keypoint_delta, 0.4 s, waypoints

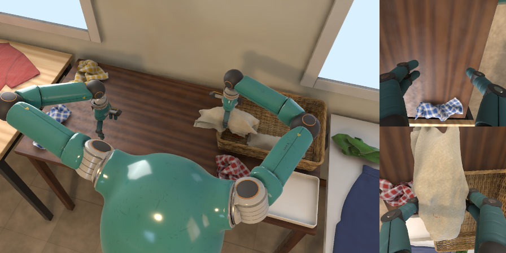R 175 1090 833, 2 100 4, 27 -5 96, 63, tips 0 -44 146, 12 37 146, -12 36 147. L -335 1149 818, 1 100 -1, -29 0 -96, 92, tips 0 55 145, 12 -54 146, -12 -54 146. Base. Camera 2050, 1 81 58, 100 -2 0

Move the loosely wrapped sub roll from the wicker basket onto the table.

R408502493501498507493503479t500507500i500495500m500494500 L500500500499500495502500504t500500500i500500500m500499500 B500500500
